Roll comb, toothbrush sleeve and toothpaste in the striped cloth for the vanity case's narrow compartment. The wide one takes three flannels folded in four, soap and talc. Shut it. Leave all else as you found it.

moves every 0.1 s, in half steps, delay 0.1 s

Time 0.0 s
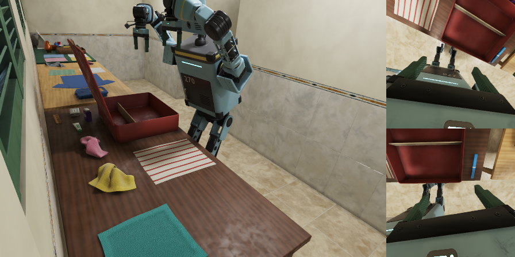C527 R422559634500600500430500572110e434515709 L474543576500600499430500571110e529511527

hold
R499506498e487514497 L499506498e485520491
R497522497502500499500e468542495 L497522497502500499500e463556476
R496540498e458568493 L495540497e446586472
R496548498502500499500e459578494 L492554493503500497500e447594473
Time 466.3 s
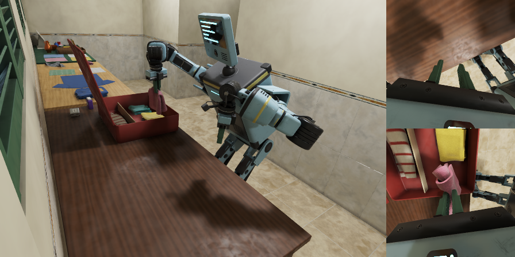C527 R457604565503600507576493564009e460559637 L535617459491600501514500599036e607591432

R520536515501514494500
R521536514501512494500
R521536514502508496500
R520536515502506496500
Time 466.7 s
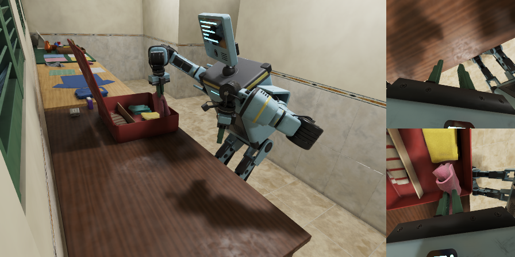C527 R461612568507600507582490557008e459562641 L535617459491600501514500599036e607591432

R519536513501506494500
R519536513501506494500
R521536514e500508513
R521534514500502497500
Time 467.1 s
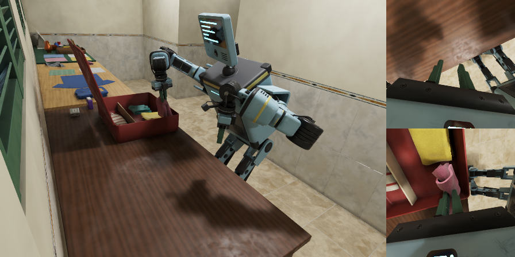C527 R466620571511599507584487553008e458566643 L535617459491600501514500599036e607591432

R520534512502502496500
R516534510503502495500
R500532500503500495500
R480528488503500495500
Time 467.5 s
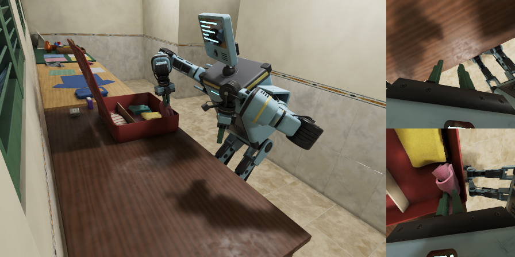C527 R470628573513599508584484553008e458568645 L535617459491600501514500599036e607591432

R471522480
R470518478503500497500
R468518480502500496500
R468518480
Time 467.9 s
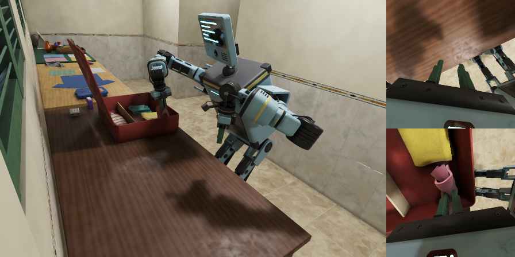C527 R465633570516598510583481552008e455571640 L535617459491600501514500599036e607591432

R470522478502502499500
R471524480503500497500e493506469
R473528483502500496500e494508477
R476530483502500496500
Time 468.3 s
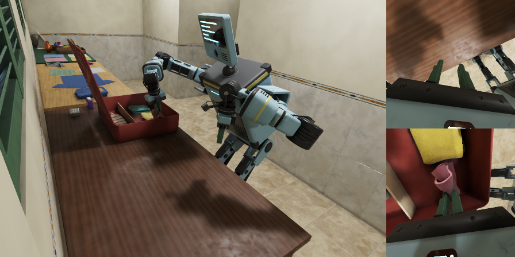C527 R458638566518598512583478552008e454573635 L535617459491600501514500599036e607591432

R477534485
R479534486502500499500
R479534486502502496500
R480534485
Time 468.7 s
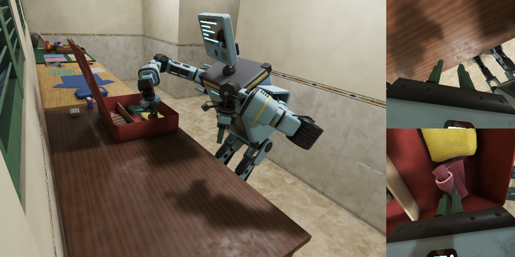C527 R452645562520597513582476552008e452577630 L535617459491600501514500599036e607590432

R480534485502500499500
R479534486
R481532487
R484530490
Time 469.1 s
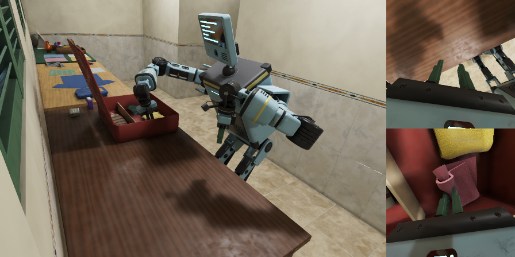C527 R448652559522597514582474551008e451581625 L535617459491600501514500599036e607590432

R489524493
R492518493
R495510497500500500500
hold
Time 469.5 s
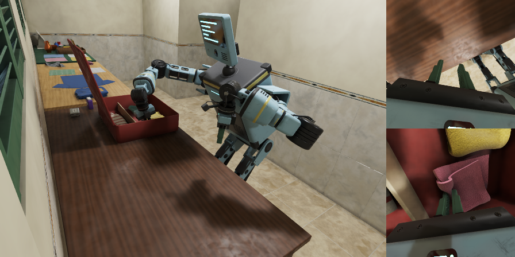C527 R445657557522597514582474551009e450584622 L535617459491600501514500599036e607590432

hold
R500506500500500500531
hold
hold
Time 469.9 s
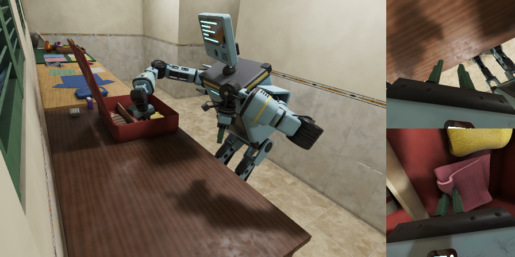C527 R445658557522596514582474551019e450584621 L535617459491600501514500599036e607590432

R500498500
hold
hold
hold
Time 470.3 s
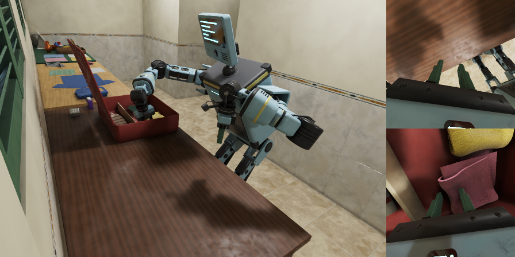C527 R445658557522596514582474551040e450585621 L535617459491600501514500599036e607590432

hold
R493480495498500501500e503482497
R488456492498500504500
R491434492495498507500
R497422500493494511500
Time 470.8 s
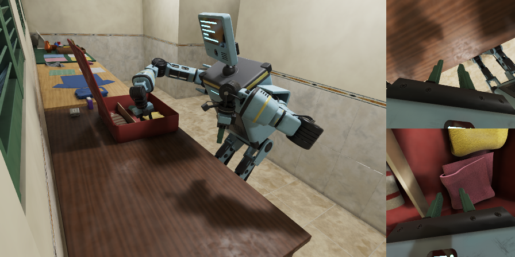C527 R443652556520597513582476552040e451581621 L535617459491600501514500599036e607590432

R504414505490488513500
R509416508490482513500
R510428512494474512500e513462526
R511442517498468510500e513466523
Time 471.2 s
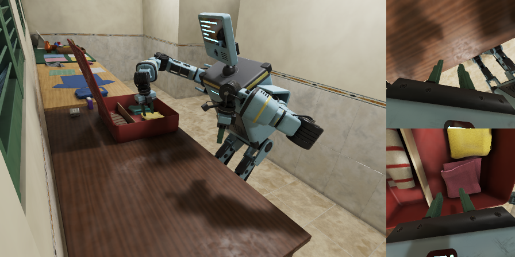C527 R444633557509599508578488562040e453573627 L535617459491600501514500599036e607590432

R512454518499464508500
R511464520499464508500
R511472520499464508500
R511474520499464506500
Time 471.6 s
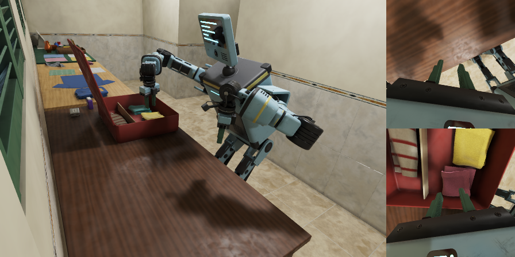C527 R447624561500600508559493581040e455568632 L535617459491600501514500599036e607591432

R509478518499466506500
R511482517499466506500
R511482517499464506500e507492525
R511484517498464504500e509492526
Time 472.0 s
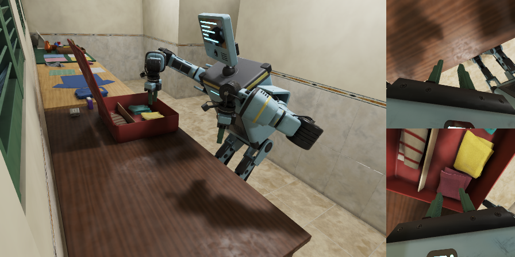C527 R449619565493600507535496593040e456567638 L535617459491600501514500599036e607591432

R509486518497464503500
R509488518498464504500
R509490518498464504500
R510490515497464503500
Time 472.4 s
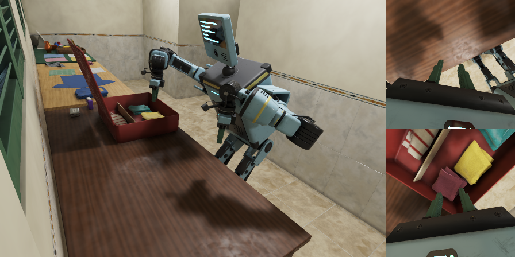C527 R452616569489599503509498600040e458566644 L535617459491600501514500599036e607591432

R508492517497468503500
R507496515498472501500
R506498511501476502500
R503500507501482502500
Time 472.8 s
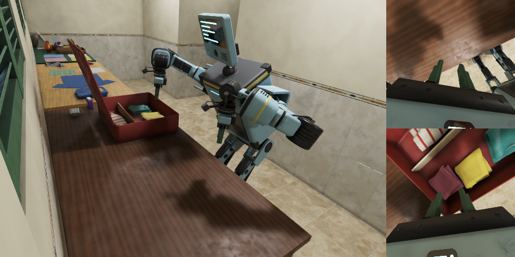C527 R454615572487599498485500599040e459568650 L535617459491600501514500599036e607591432

R503500503500490500500
R501500502
hold
hold
R500498500 L500498500
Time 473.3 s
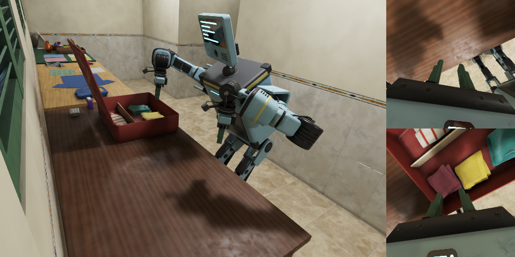C527 R454615573487599497478500598040e459569651 L535617459491600501514500599036e607591432

R500490500e494508499 L500490500e494504499
R500474500498500501500e489514496 L500474500498500501500e489502499
R500458500e487512493 L500460500e486494501
R500446500e488502489 L500448500e484482503
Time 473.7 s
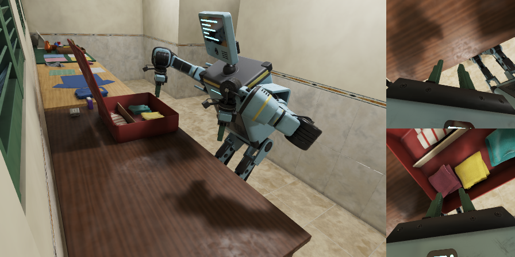C527 R454611573486599497478500598040e458570651 L535613459491600501514500599036e606591432

R500446500498500501500e494490489 L500446500e487474503
R500456500e497486493 L500454500500500500500e491472505
R500458500e499482493 L500458500e497470505
R500454500e501478492 L500454500e495468507
